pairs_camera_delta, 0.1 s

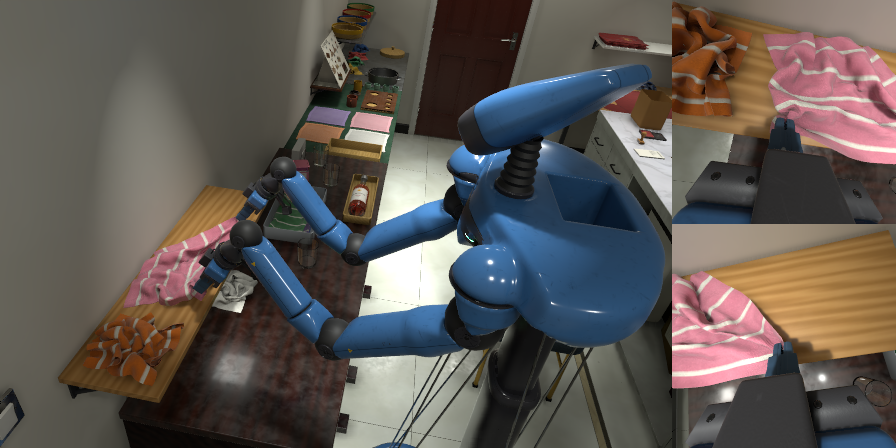R -289 -23 1562, -62 58 52, 17 -55 82, 2. L -344 158 1295, -61 59 53, 17 -56 81, 2. Base. Camera 1247, 7 -82 -57

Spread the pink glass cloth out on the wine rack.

R: position x=+14 y=-18 z=-8 rotation rx=+0.3 ry=-0.6 rz=+0.9 grip=-1 | L: position x=+14 y=-17 z=-9 rotation rx=+0.2 ry=-0.6 rz=+0.9 grip=+1 | base forward=+0 left=+0 turn_left=+0.0
